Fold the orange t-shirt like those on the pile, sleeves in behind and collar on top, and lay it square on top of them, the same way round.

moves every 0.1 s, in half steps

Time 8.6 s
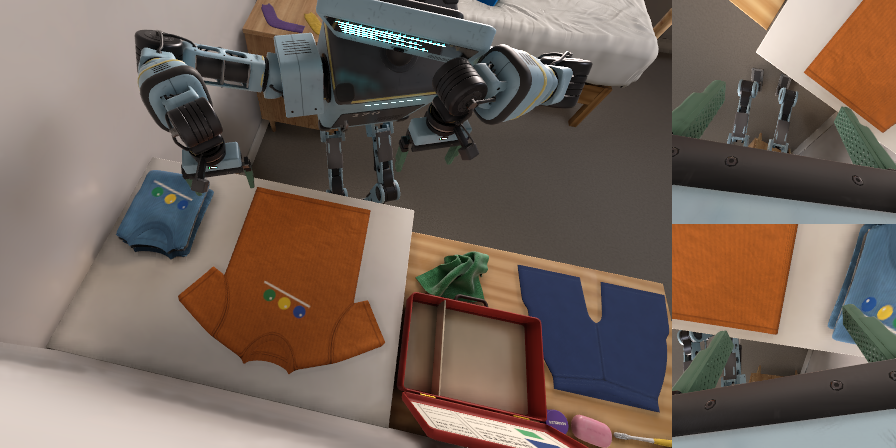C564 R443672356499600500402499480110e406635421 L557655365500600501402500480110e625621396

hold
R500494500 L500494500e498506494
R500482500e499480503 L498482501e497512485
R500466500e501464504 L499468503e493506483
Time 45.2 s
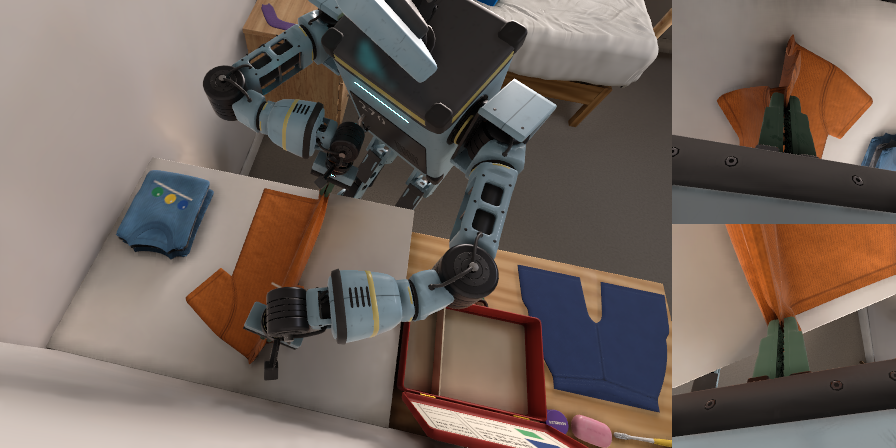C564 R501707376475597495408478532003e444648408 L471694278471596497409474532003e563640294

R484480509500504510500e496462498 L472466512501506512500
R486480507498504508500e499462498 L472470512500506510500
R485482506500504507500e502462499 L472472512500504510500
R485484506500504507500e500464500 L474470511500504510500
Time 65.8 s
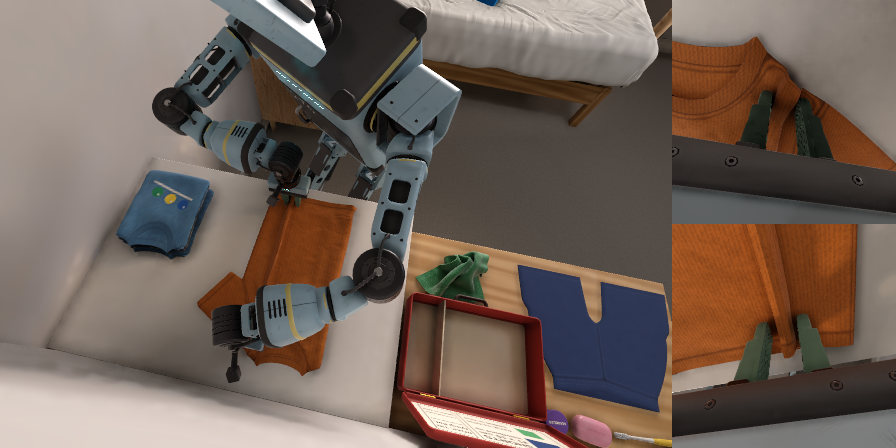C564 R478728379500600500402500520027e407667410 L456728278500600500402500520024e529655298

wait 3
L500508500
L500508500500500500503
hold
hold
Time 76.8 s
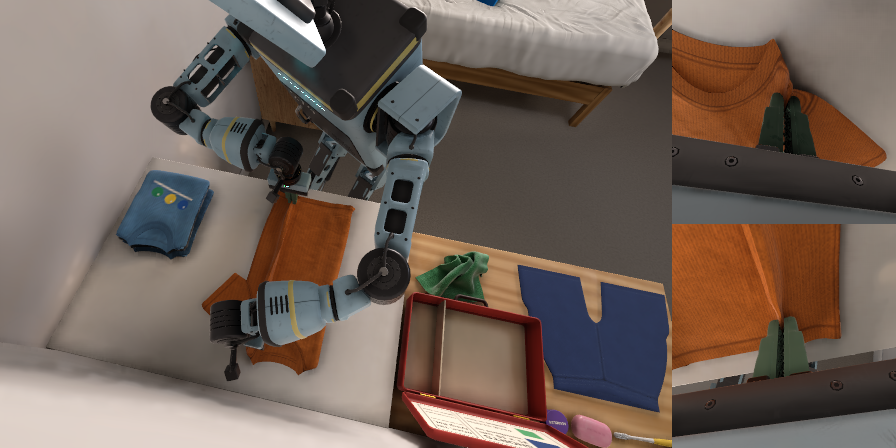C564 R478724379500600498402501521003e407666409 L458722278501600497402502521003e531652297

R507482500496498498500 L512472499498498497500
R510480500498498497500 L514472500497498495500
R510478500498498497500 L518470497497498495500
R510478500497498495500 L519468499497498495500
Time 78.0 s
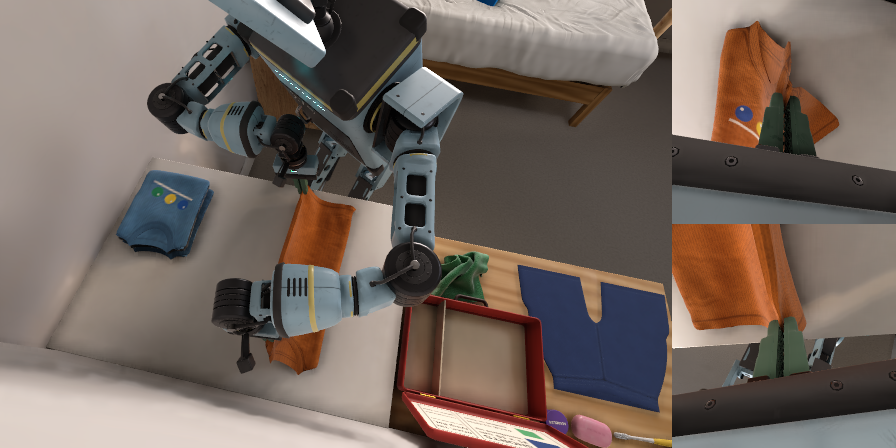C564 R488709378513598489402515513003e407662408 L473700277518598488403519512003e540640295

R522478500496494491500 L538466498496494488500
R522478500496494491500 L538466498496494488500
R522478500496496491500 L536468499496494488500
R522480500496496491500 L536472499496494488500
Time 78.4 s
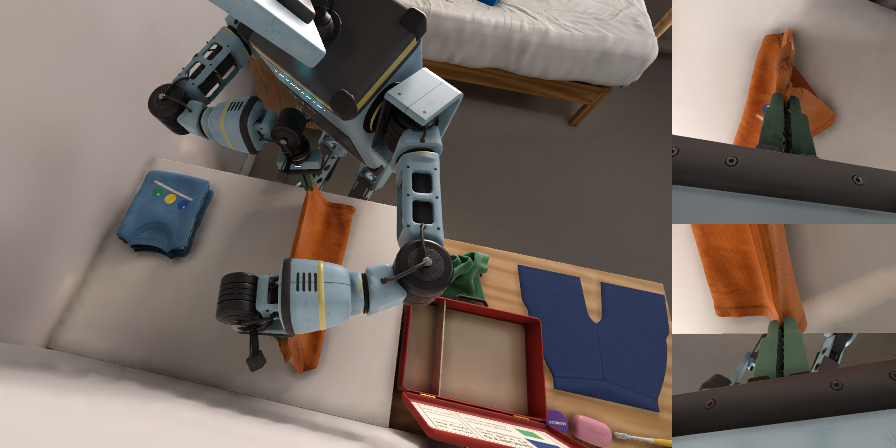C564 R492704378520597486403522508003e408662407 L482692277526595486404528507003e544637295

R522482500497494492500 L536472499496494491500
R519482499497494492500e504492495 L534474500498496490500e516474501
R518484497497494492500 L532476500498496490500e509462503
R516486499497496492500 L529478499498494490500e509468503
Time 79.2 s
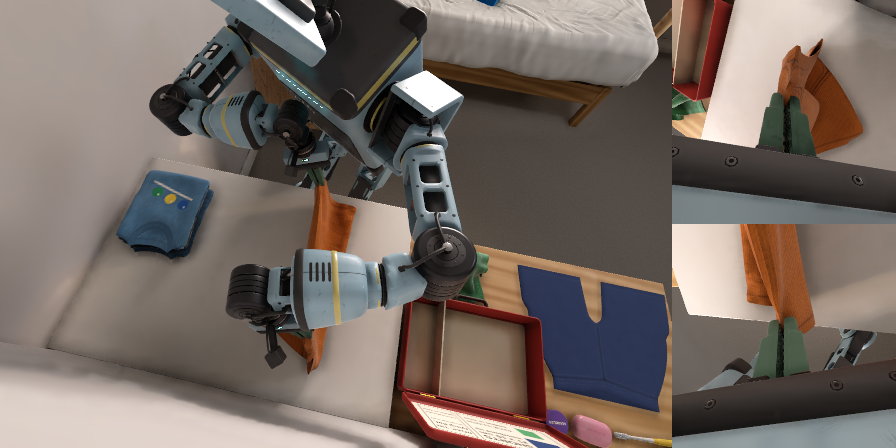C564 R500697377531594485405531500003e409661406 L494682276539591484408540499003e549627296

L510498500
hold
R500500500
hold
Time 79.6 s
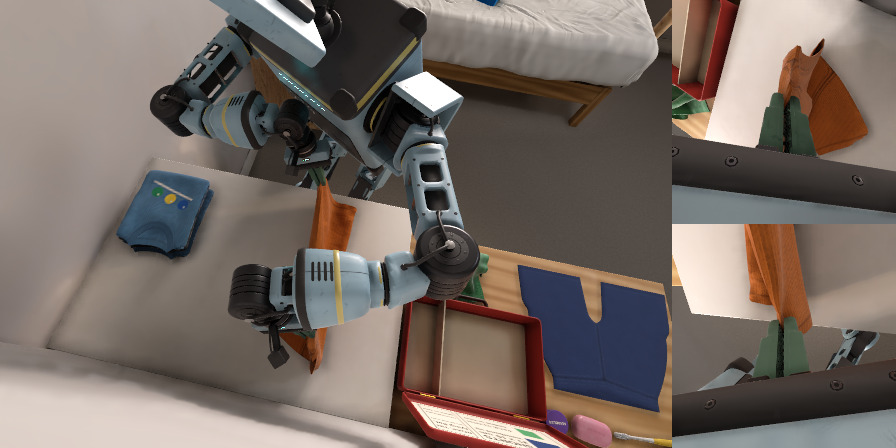C564 R500697377532593484405532500003e410661405 L495682276540590484409541499003e550626296

L500500500499498498500
hold
L500500500500500500500
hold
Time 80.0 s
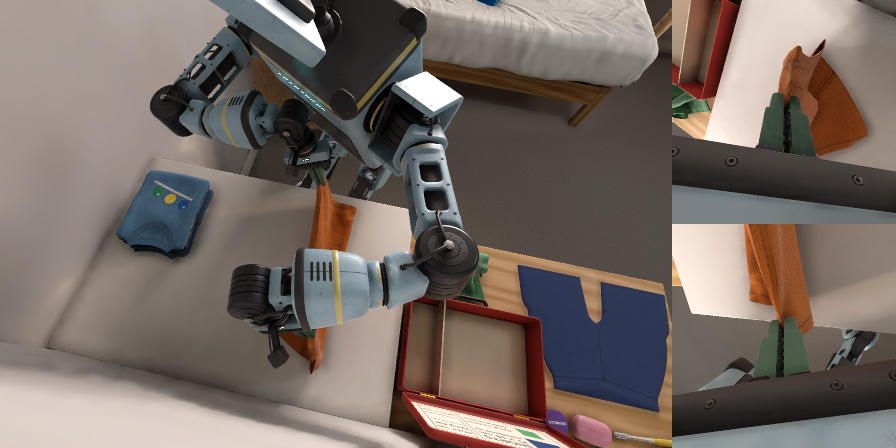C564 R500697377532593484405532500003e410661405 L495682276541590484409541499003e550626296

hold
hold
hold
hold
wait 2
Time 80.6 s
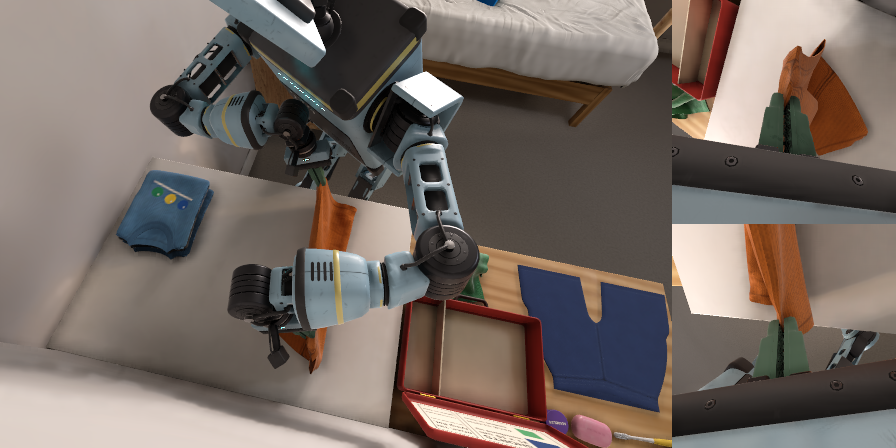C564 R500697377532593484405532500003e410661405 L495682276541590484409541499003e550626296

hold
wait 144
R500500500502498499500
R501500502501496494500 L504498502499498498500
R502500503499496491500 L508496502501496497500e500492500
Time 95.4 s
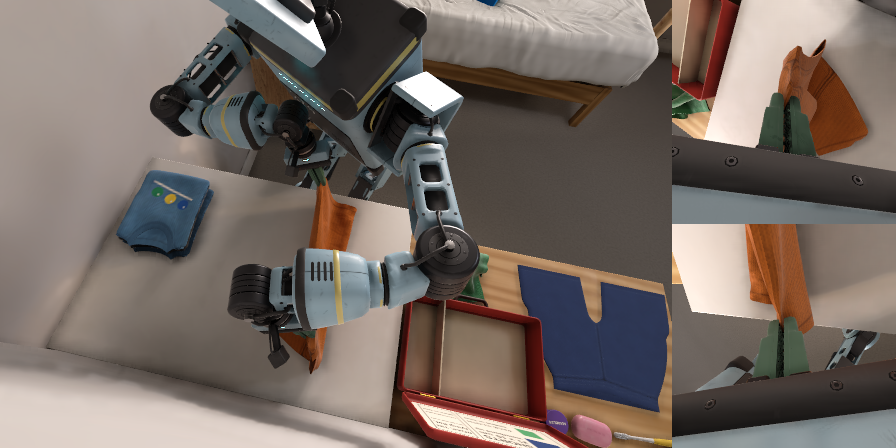C564 R501697377534593485406534499003e409662406 L496682276541590484409541498003e550626296

R501500502498494490500 L512496499501494497500e505486504
R501500497498494487500 L513496498499494498500e508482504
R499500496498494487500 L516496499498496497500e509486503
R502500496498494487500 L516496499499496496500e507490503
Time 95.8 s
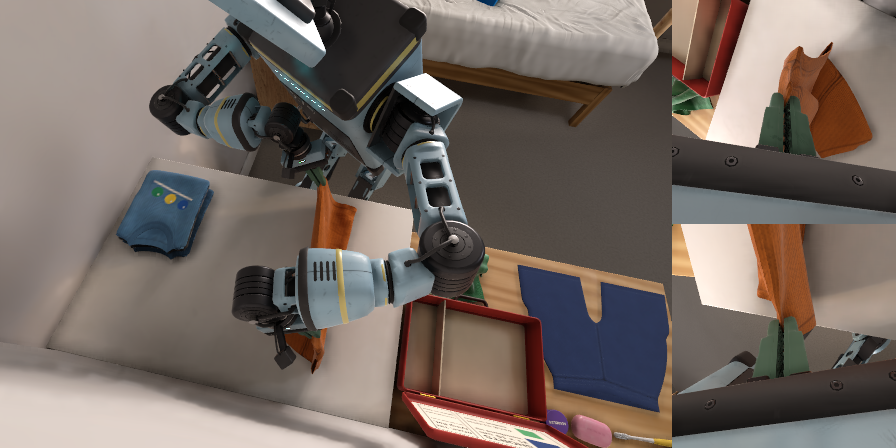C564 R501697377542589485409542495003e406666410 L499681276543589485410543495003e551623296

R502500496500494486500 L515498497499496496500e502486503
R502502499500496486500 L512502496499496496500e498494501
R502502499500496486500 L506502498499496496500e496496501
R500504500501496487500 L504506499501496494500
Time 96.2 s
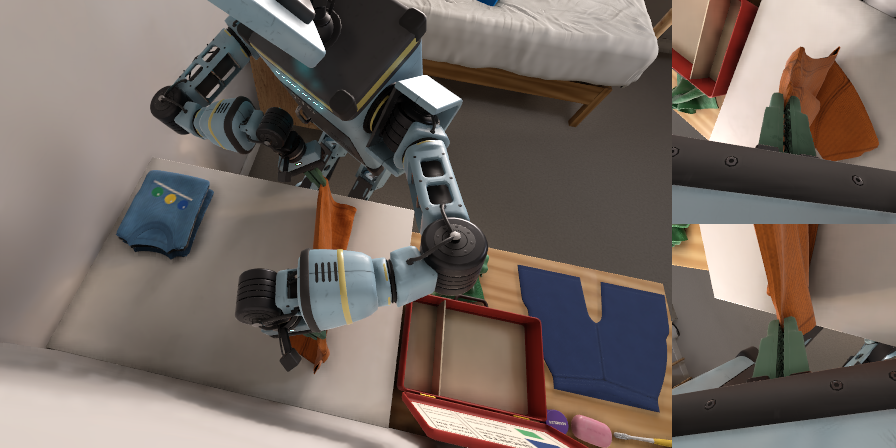C564 R501698377552584486415551491003e404670414 L501681276546588486411546492003e552621297

R500506500501498487500 L502508499501498494500
R500508500500498486500 L502512499501500494500
R498508501501498484500 L500512500
R497508502501498487500 L496510501
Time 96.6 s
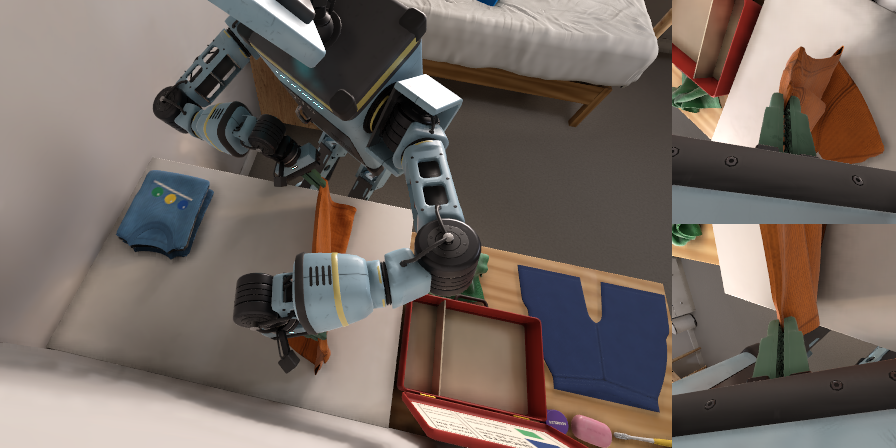C564 R501699377561579488421560490003e402675420 L501684276549586487413548492003e550622296

R497508502502498489500 L494510502
R496508501500500490500 L491512501500502500500
R496508501500502493500 L488512501
R493508500 L486512500502502499500
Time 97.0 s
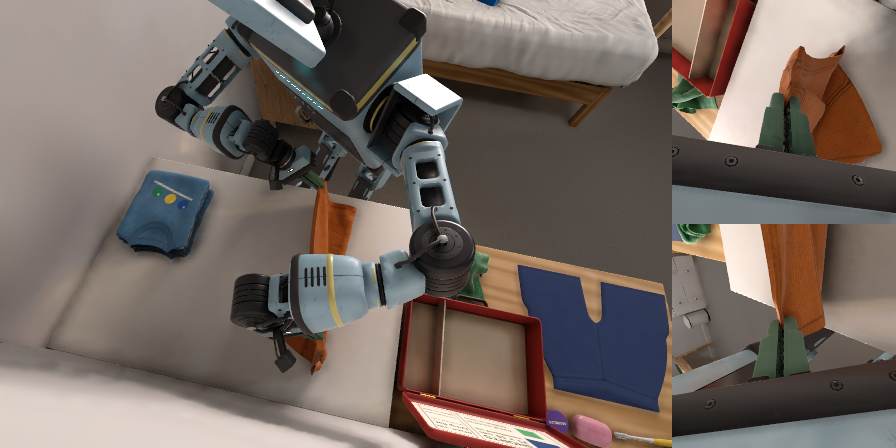C564 R500701377566574489425565491003e401679424 L499686276549586487413548493003e548623296

R490508500503500498500 L484512499
R490508500503502498500 L483512497503502501500
R490508500 L482514498
R488510501501502497500 L480516499502502499500
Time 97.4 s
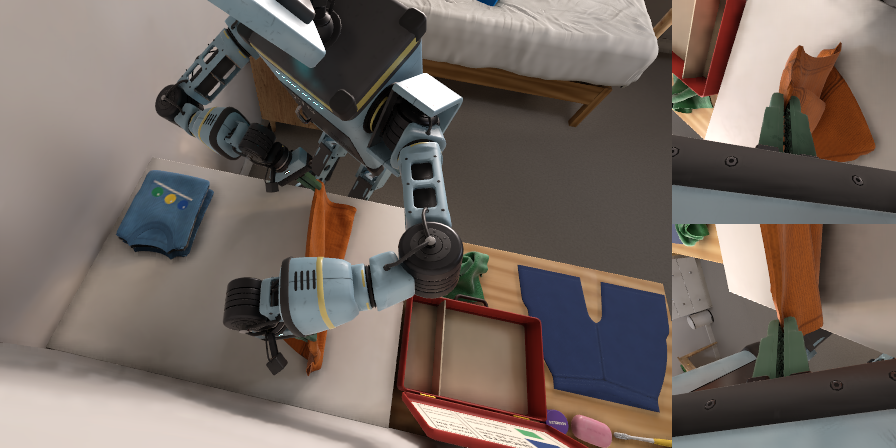C564 R498703377567574489426566492003e400680427 L496689276549586488413549495003e544625296

R488510501502502496500 L477518499502504499500
R488510501502502496500 L477518499
R487510499503504498500 L477518499502502499500
R486512500503504498500 L474518498502504499500
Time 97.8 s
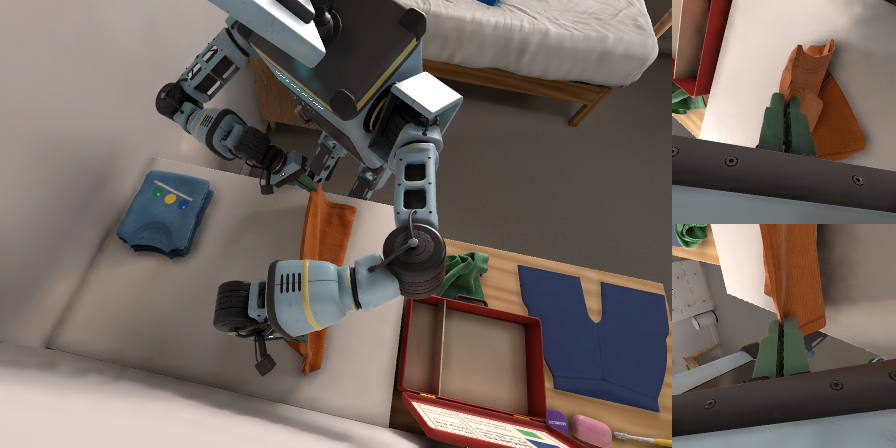C564 R495705377568572489427568495003e398682430 L491693275549586488413549497003e538627296

R486512500502502496500 L473520499502504499500
R484514501502502496500 L473522499503504501500
R484514501503504498500 L473522499503504501500
R486514500 L473522499502504499500e466506507
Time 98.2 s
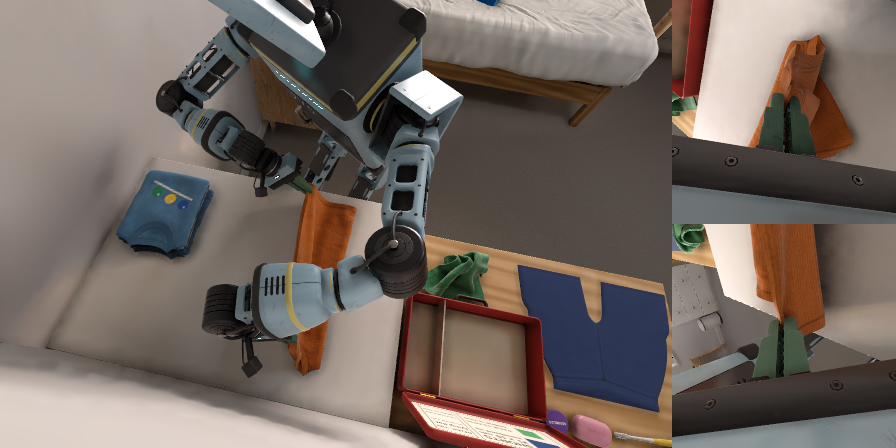C564 R492708378570571489428570498003e397683435 L485698276549586488413549501003e532630297

R484514499502504499500 L470522499502504499500
R483514500503504498500 L470524499
R484514501503504498500 L471526501502504499500
R484512501503504501500 L471522501503504501500
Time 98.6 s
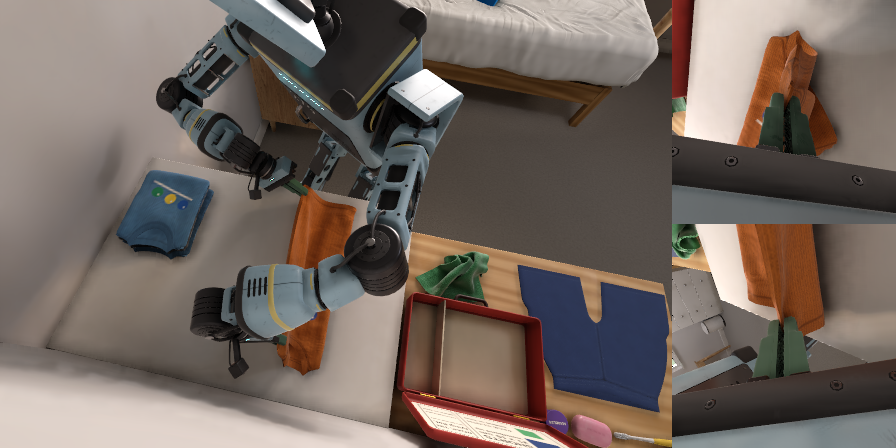C564 R488711377570570488429571501003e396684438 L478703276549586489413550504003e524632299

R484514501503504501500 L470522502503504501500
R482514503503504501500 L470524502502504499500
R482514503503504501500 L470524502502504499500
R484514501503504501500 L471522501502504499500
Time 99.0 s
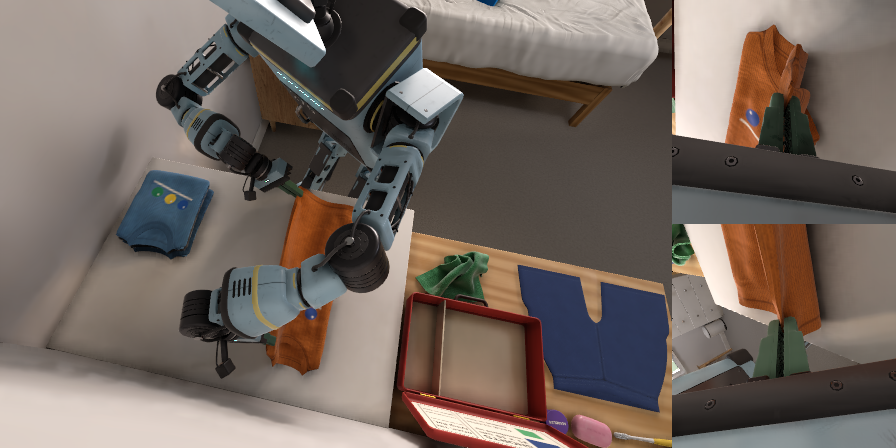C564 R485714378569571487429570505003e395684442 L472709276549586489414550507003e516637301

R484514501503504501500 L472522502502504499500
R484514501504504502500 L472524502503506501500
R485514503 L472522502
R487512502503502501500 L474520501502504499500
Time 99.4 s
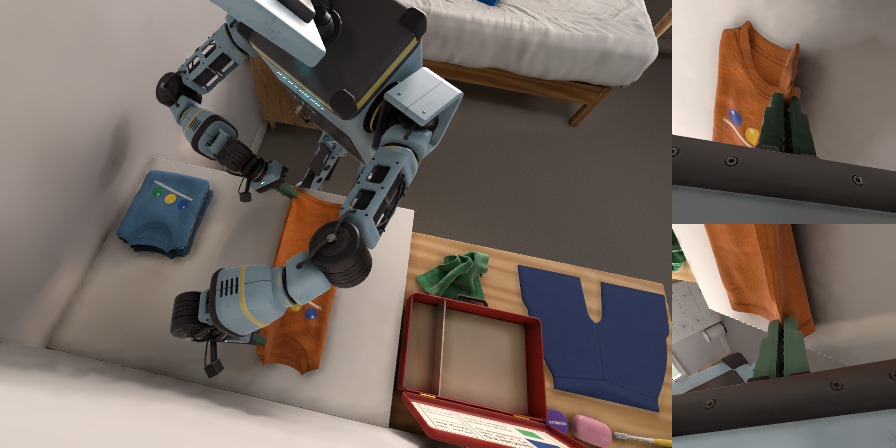C564 R481717378568572487428569508003e394685444 L465714277549587489414550511003e509641304

R487512502504504502500 L474520501502504499500
R487512502504504502500 L475520503502504499500
R487512502504504502500 L476520504
R487512502 L475518503503504501500
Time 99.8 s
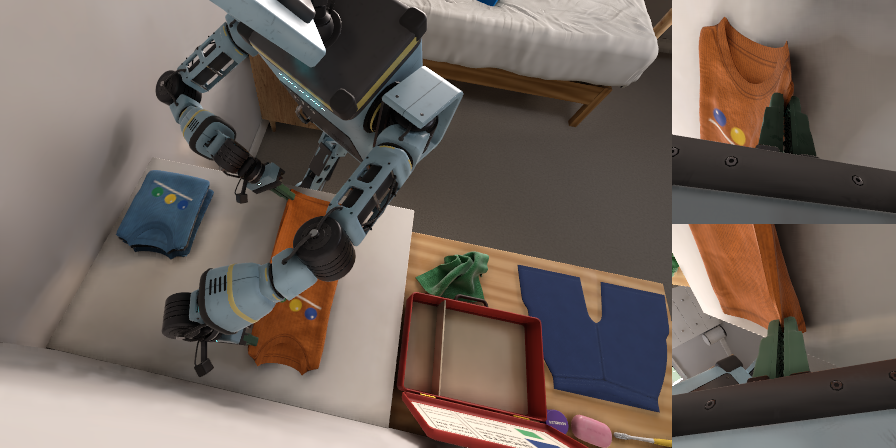C564 R478720379567574487427568512003e393685446 L460718278549586490415551514003e502646309

R487510502501502502500 L477516502
R490510502503504501500 L480516502500502500500
R491508501 L482516503500504500500
R491508501503502501500 L482514503502504499500
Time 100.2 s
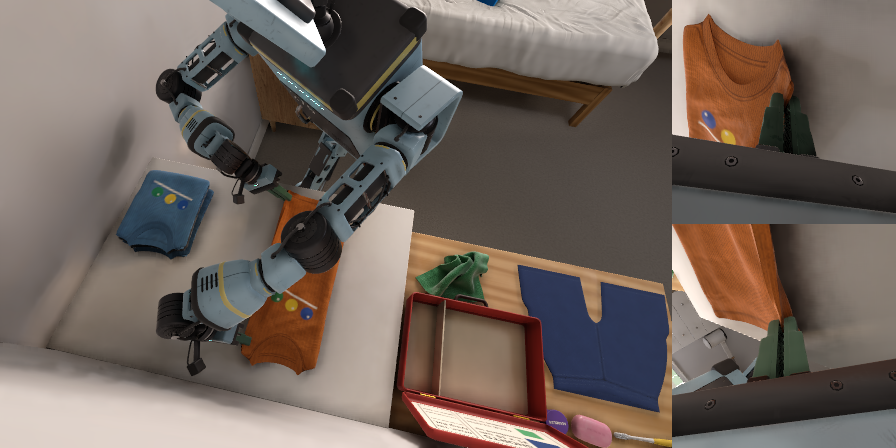C564 R476722379566574487427567514003e393685448 L456722278549587490415550516003e496650314

R491508501 L484512501
R492508503502502499500 L485510503500502500500
L491506501500502500500
L498502501
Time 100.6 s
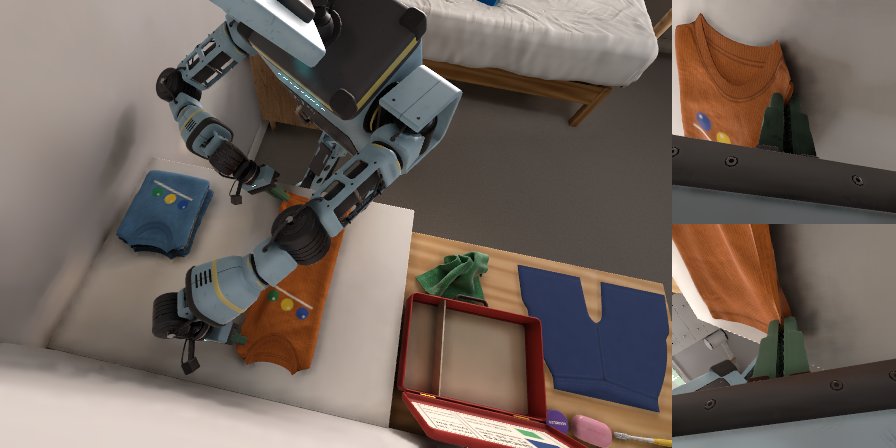C564 R474724380566574487428567516003e393685449 L453725279549587490415550518003e491654319

hold
hold
hold
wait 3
R500500500498500501525e494494499 L500500500500500500525
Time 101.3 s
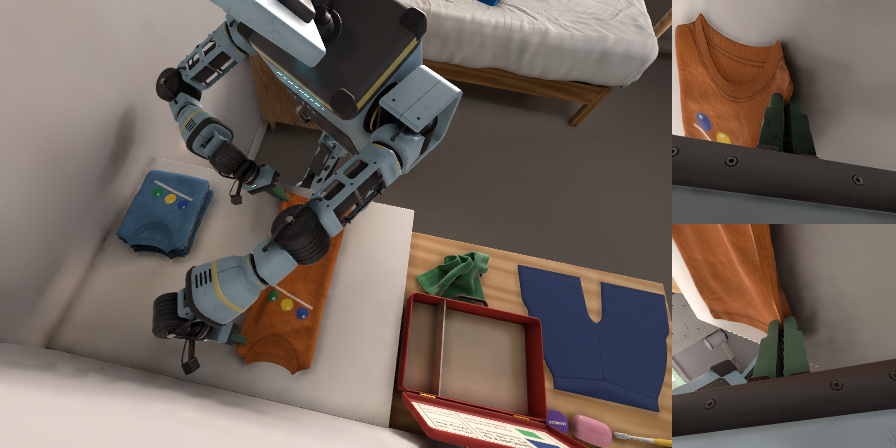C564 R474724380566574487428567516003e393685449 L453725279549586490415550518003e491654319

R497500499497502502500 L500500500499502503500
R494498502500502507500 L496498501502502506500
R492494503502500513500 L491496501502500510500
R487492502505500521500 L487494502504500517500
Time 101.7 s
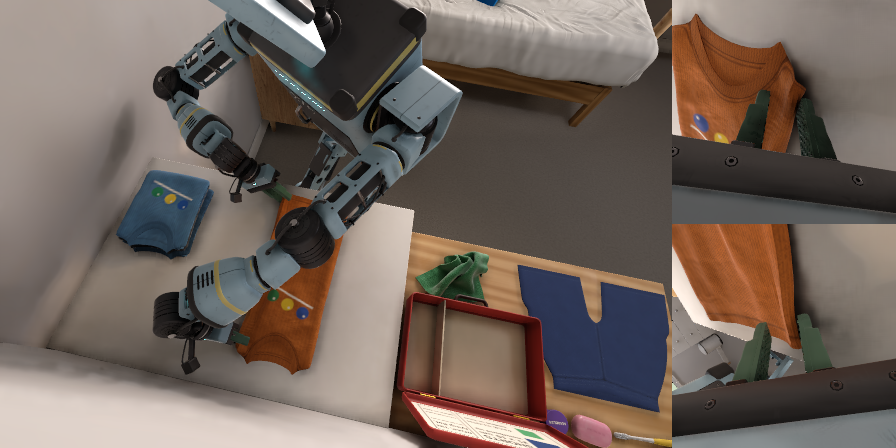C564 R473723380562578486424563516028e391683448 L452724279545589490413546519028e494652316

R482488503505500525500 L485488503505500521500
R483484504507500531500 L482484505507500527500
R482480505510500535506 L480480506506500530505
R482470505508500536500 L481470504506500530500
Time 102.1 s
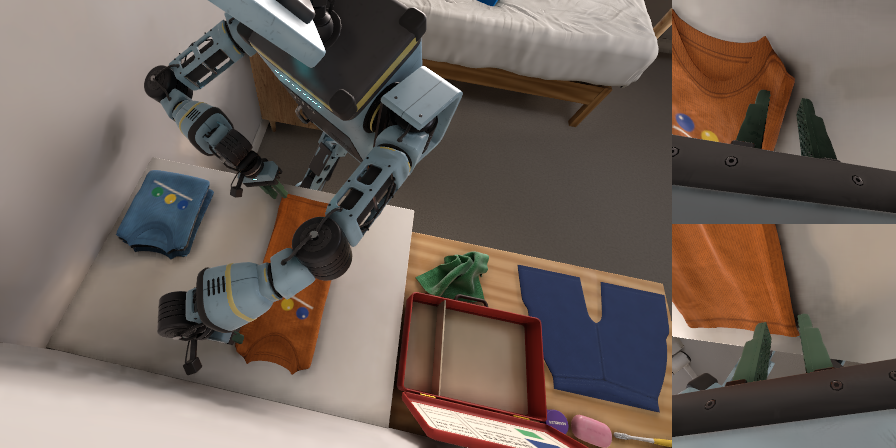C564 R469720381542590491412543519034e390676439 L448720280527596494406528520031e503647308

R483460504507500534508 L483462504506500530511
R488452504506500530500 L488452504505500525500e549466473
R492446503506500523507 L493446505506500520508
R497444502504498517500 L497446502504500512500
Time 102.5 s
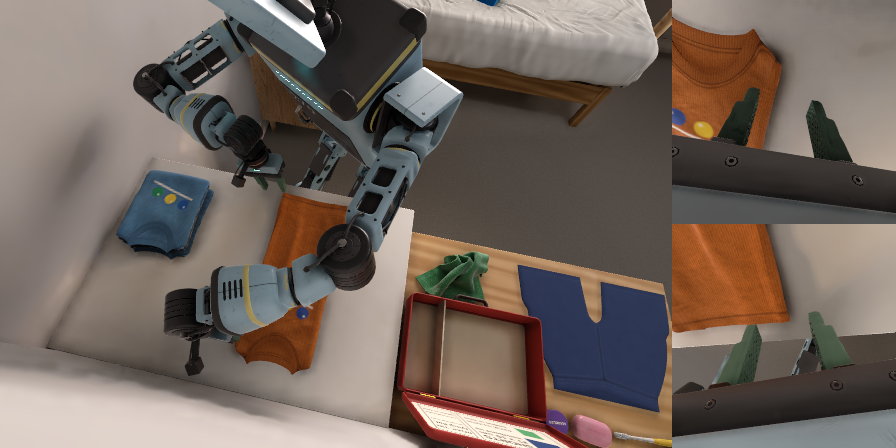C564 R466709381521598495405522521049e391665428 L445710281509600498403509521050e514640302

R500450500502498510500 L498452501503500508500
R500472500 L500472500
R500492500
hold
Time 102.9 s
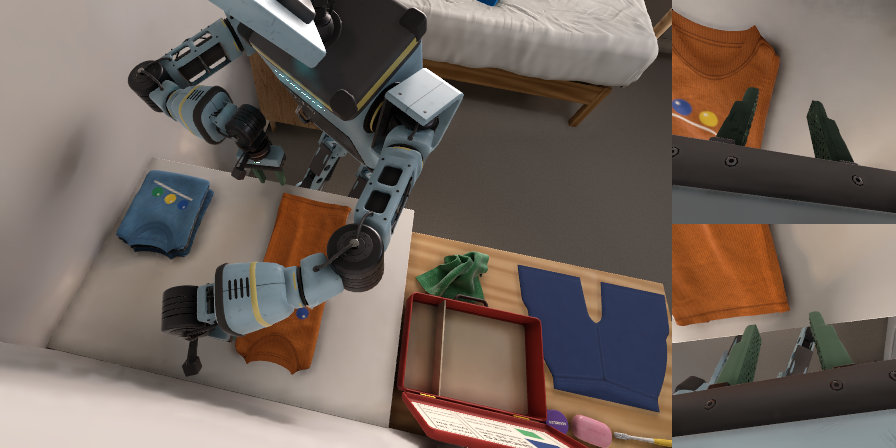C564 R466702381516599496404517520049e392660424 L445703281505600499402505521050e516637301

L500500500
hold
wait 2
R502500499
hold
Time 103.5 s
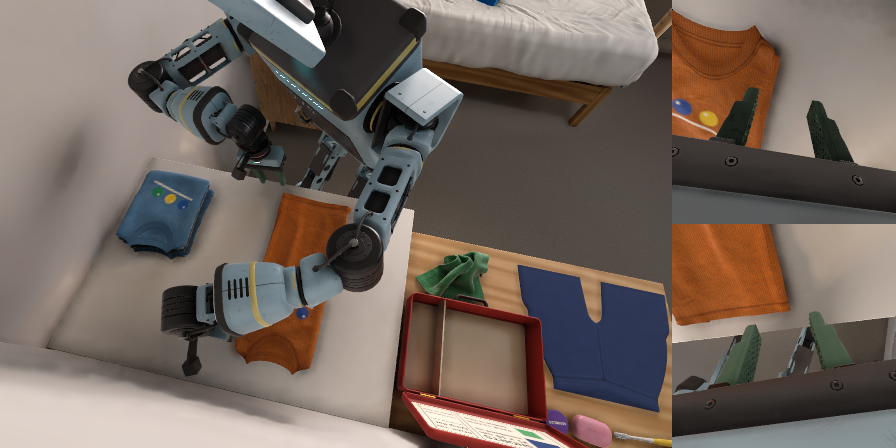C564 R466702381517599496404517520049e392660424 L445703281505600499402505521050e516637301

hold
hold
B497503500
B489509499
B478517497
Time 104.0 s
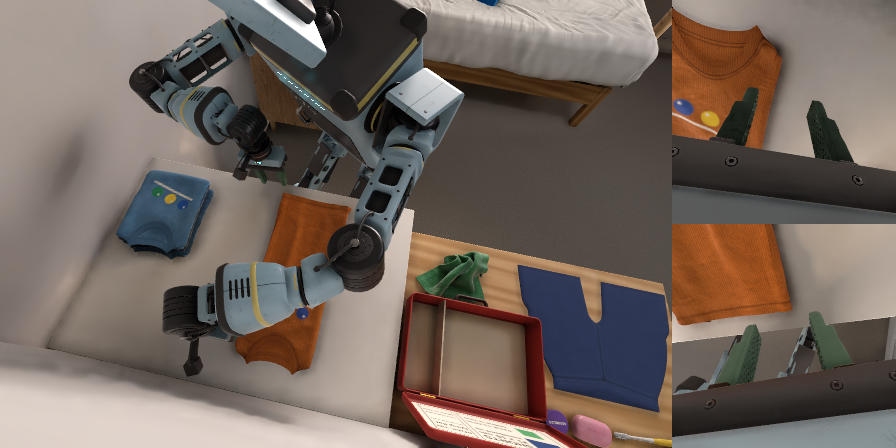C564 R468703381517598496404517520049e395660424 L446704281506600499402506521050e518637301

B469524496
B465527495
B466527495
L497502499 B470523496
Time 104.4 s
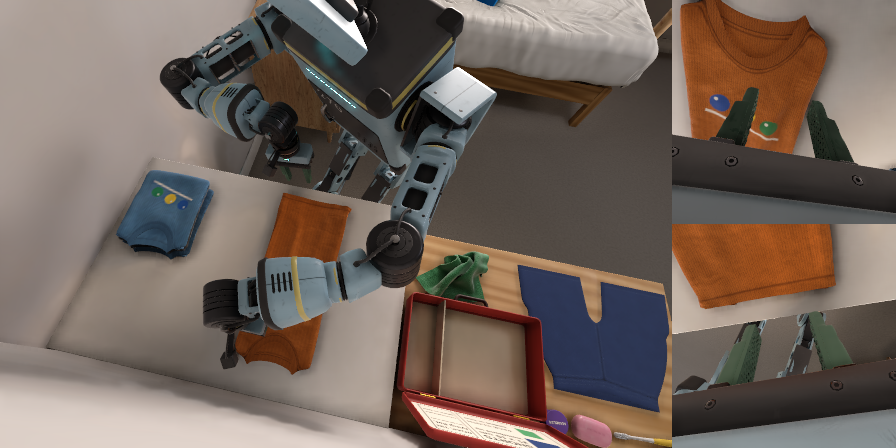C564 R487702384516599496404517522049e413660428 L463703284505600499403505522050e535637303

B479516498
B491507499
hold
hold
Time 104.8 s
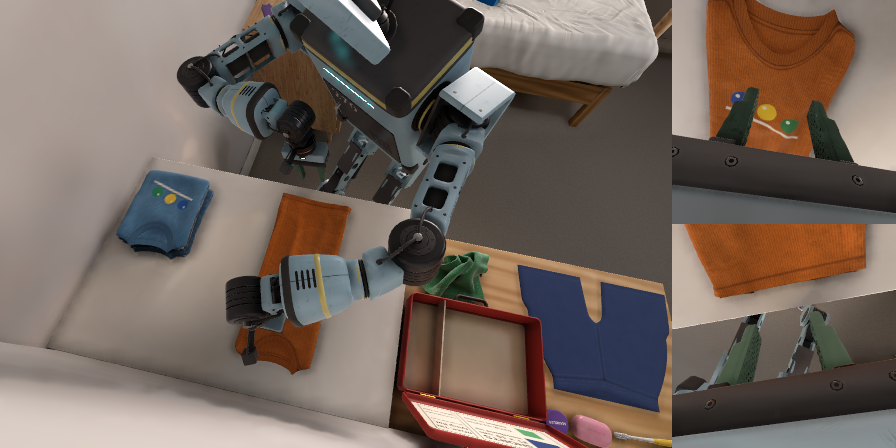C564 R493702385516599496404517522049e420660429 L470703285505600499403505523050e541637304

hold
hold
hold
hold
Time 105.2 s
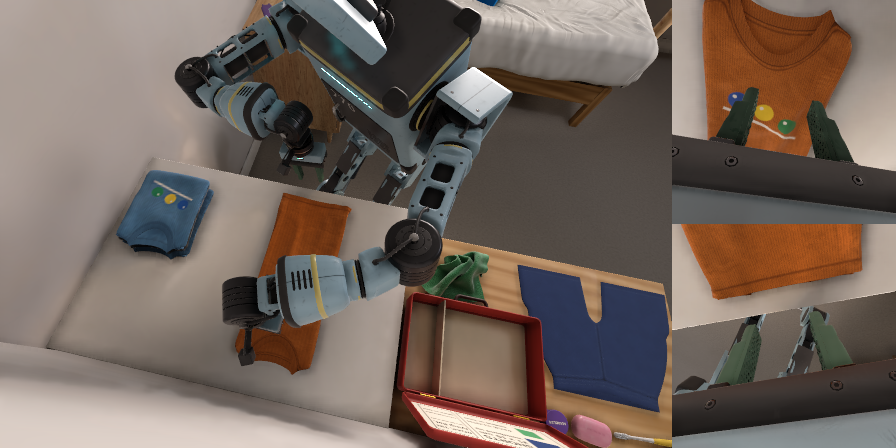C564 R493702385516599496404517522049e419660429 L469703285505600499403505523050e541637304

hold
R490500490500492500500 L512500506500508500500
R482500478499482503500 L524500513499518503500
R477500474499476503500 L530502516499522503500
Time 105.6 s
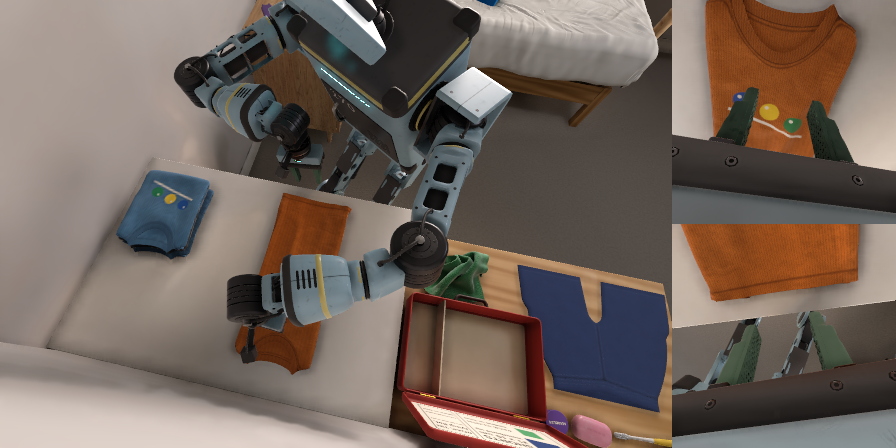C564 R491702383516599497403516516049e419660429 L472703286504600499404504529050e545637302

R475500471501474504500 L531502517499524503500
R471500469499474506500 L533502519499526503500
R472500466499472506503 L534502520499528503500
R471502464499470503500 L536502524499530503500
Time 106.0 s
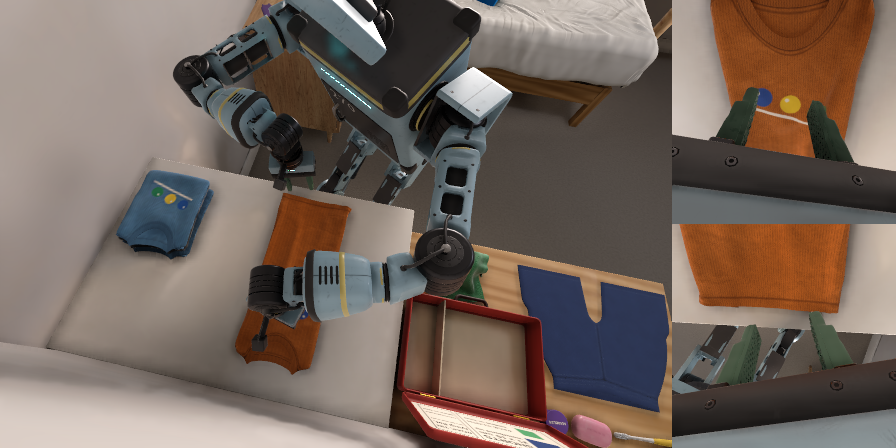C564 R485703376513599500401513495053e420657427 L479704290501600497412503547050e555637299

R471502462499468503500 L536502524499530506503
R473502461499466506500 L536504524499532506500e550494492
R472504459499466506500 L536504524499534503500
R473504458499466506500 L534504525499534503500
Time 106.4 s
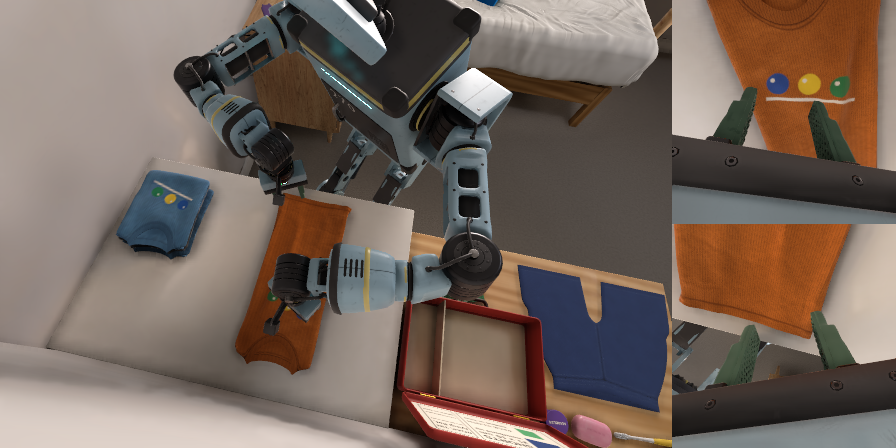C564 R478703367510599503405510471052e422655424 L487704295497600496426500568053e565636297

R475506457499464506500 L531506527501534504500
R476506455499464506500 L529508528499534506500
R479506456499464506503 L527508528498534504500
R482508457499466506500e521484474 L524510527499534503500
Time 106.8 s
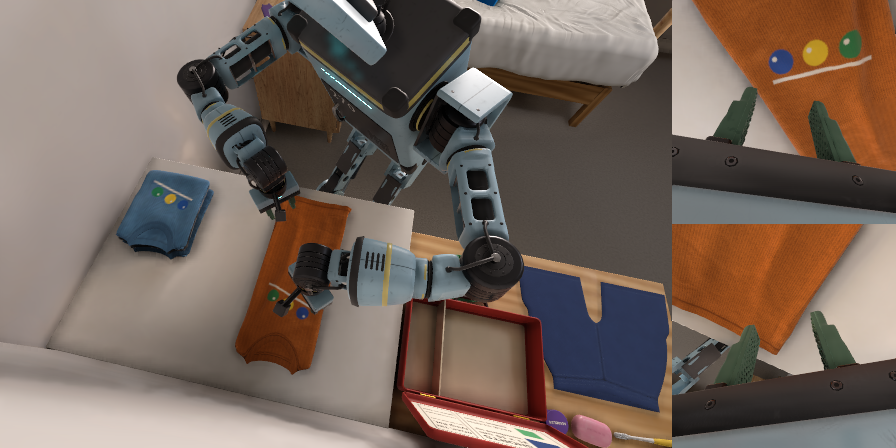C564 R473705358505600505416507446055e426653418 L494705301492600496447499585053e574637297

R484510455499466506500 L519510528501534504503
R488512455499466506500 L518512529499534506500
R489512456499466506500 L515512529498532504500
R492512457498468504500 L512512528498530504500
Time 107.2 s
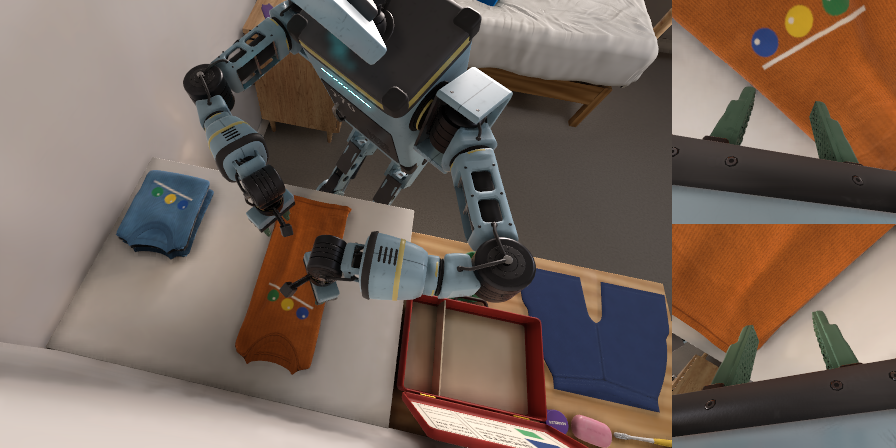C564 R470707348499600506433504426055e432651412 L497708307488599498470498595056e580639297

R493514459498468504500 L511514526499530503500e513500501
R494516460499470506500 L508514526499530503500
R495516462498472504500 L505514525498528504500
R497516463498474504500 L504518524501526504500
